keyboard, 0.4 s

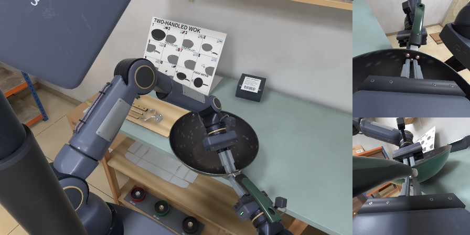R 192 692 462, -44 -6 90, 85 30 43, 7. L 182 679 493, 30 55 -78, -91 -9 -41, 8. Base. Camera 746, 0 67 74, 100 0 0

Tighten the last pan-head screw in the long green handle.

R> k4 q5 j12 x3 L> d1 w1 i6 e5 l13 x4
